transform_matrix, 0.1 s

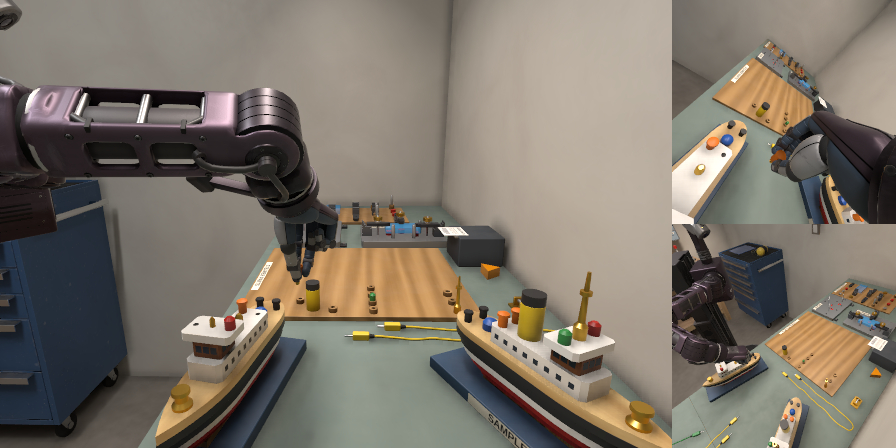R 208 -585 174, 4 5 -100, 94 34 6, 3, tips 11 30 105, 21 47 106, 6 45 105, -9 35 50, -18 34 45. Base. Camera -135 -905 357, 77 58 -26, 60 -80 -1
matrix: -0.341 0.939 0.042 0.208 0.939 0.338 0.055 -0.585 0.038 0.058 -0.998 0.174; gripper: 0.003; thumb: 0.011 0.030 0.105; index: 0.021 0.047 0.106; middle: 0.006 0.045 0.105; ring: -0.009 0.035 0.050; little: -0.018 0.034 0.045
base: 0.000 0.000 0.000

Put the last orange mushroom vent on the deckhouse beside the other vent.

matrix: -0.341 0.939 0.042 0.206 0.939 0.338 0.055 -0.585 0.038 0.059 -0.998 0.175; gripper: 0.000; thumb: 0.013 0.037 0.103; index: 0.019 0.041 0.104; middle: 0.006 0.044 0.105; little: -0.017 0.034 0.045
base: -0.023 0.035 -0.002
